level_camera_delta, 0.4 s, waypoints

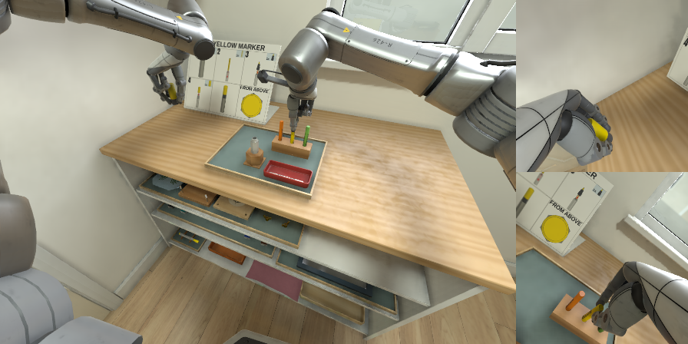R 115 306 550, 0 100 0, 39 0 92, 1, tips 16 36 134, 18 60 136, 7 48 71, -11 45 63. L -268 254 624, 0 100 0, 98 0 -22, 13, tips 16 -35 134, 26 -64 135, 6 -64 135, -11 -47 60. Base. Camera 417, 0 68 74, 100 0 0

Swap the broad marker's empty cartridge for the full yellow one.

R500468500500500500499t501506498i501495499m500500500r500500500 L500500500500500500487t494484495i498510497m500506497r500500500 B500500500
